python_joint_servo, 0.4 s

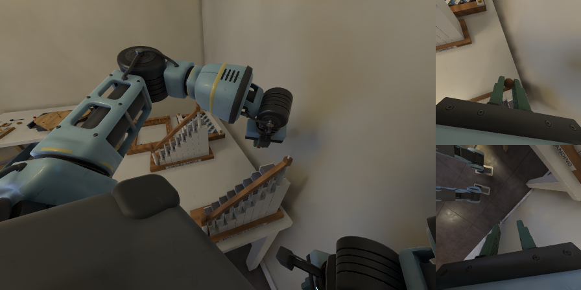R joints 151 1 -136 127 -75 36 164, 325 -56 151, 0 -1 -100, 89 45 -1, 34. L joints 139 38 -114 106 -104 81 -80, 567 241 288, 42 27 -87, 53 -85 -1, 17. Torso joints 435. Base. Head 44 38. Camera 160 60 609, 57 55 -62, 69 -72 0
right.servo_j([2.630, 0.026, -2.376, 2.211, -1.303, 0.634, 2.868])
right.gripper.move(0.034)
left.servo_j([2.418, 0.671, -1.994, 1.857, -1.807, 1.420, -1.405])
left.gripper.move(0.017)
torso.move(0.435)
base.move(0.000, 0.000, 0.000)
head.move(0.766, 0.664)

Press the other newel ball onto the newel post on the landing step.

left.servo_j([2.497, 0.523, -1.880, 1.870, -1.659, 1.562, -1.292])
left.gripper.move(0.000)
